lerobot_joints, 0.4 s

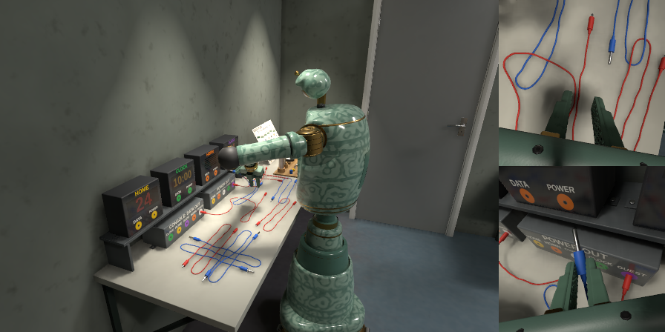R joints 44 37 -61 114 39 -62 54, 524 -71 154, 67 44 -60, 55 -83 0, 12. L joints 88 34 -104 119 93 -64 14, 370 36 138, 0 -38 -93, -100 1 0, 26. Torso joints 352. Base. Camera -156 1330 753, 37 -86 -34, -92 -39 -2
{"right_j1.pos": 44.3, "right_j2.pos": 36.8, "right_j3.pos": -60.5, "right_j4.pos": 113.7, "right_j5.pos": 38.6, "right_j6.pos": -62.3, "right_j7.pos": 54.2, "right_grip.pos": 11, "left_j1.pos": 87.5, "left_j2.pos": 33.7, "left_j3.pos": -104.2, "left_j4.pos": 118.5, "left_j5.pos": 93.0, "left_j6.pos": -64.5, "left_j7.pos": 14.2, "left_grip.pos": 24, "t1.pos": 352.2, "forward.pos": 0.0, "left.pos": 0.0, "turn_left.pos": 0.0}

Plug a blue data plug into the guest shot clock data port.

{"right_j1.pos": 50.1, "right_j2.pos": 35.2, "right_j3.pos": -58.5, "right_j4.pos": 116.1, "right_j5.pos": 54.0, "right_j6.pos": -89.6, "right_j7.pos": 71.7, "right_grip.pos": 0, "left_j1.pos": 85.5, "left_j2.pos": 25.7, "left_j3.pos": -104.1, "left_j4.pos": 113.5, "left_j5.pos": 90.4, "left_j6.pos": -64.4, "left_j7.pos": 18.2, "left_grip.pos": 24, "t1.pos": 351.7, "forward.pos": 0.0, "left.pos": 0.0, "turn_left.pos": 0.0}
